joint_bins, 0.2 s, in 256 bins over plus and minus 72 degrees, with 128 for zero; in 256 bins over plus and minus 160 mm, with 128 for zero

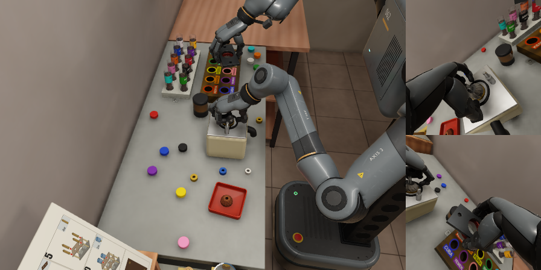R joints 53 82 -65 131 50 -53 56, 540 -171 1016, 1 0 -100, 94 33 1, 52, tips 17 9 123, 26 78 125, 6 77 125, -14 43 57. L joints 29 36 -54 121 11 -89 69, 510 55 932, 0 0 -100, -100 -2 0, 29, tips 17 -15 108, 27 -78 109, 6 -44 74, -13 -40 69. Torso joints 703. Base. Camera 472 717 1642, 12 -64 -76, -99 -16 -2

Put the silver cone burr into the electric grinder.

128 128 128 128 128 128 128 99 128 128 128 128 128 128 128 128 128 128 128 128 132 129 131 132 133 122 127 77 128 128 128 128 128 128 128 128 128 128 128 128 128 128 128 128
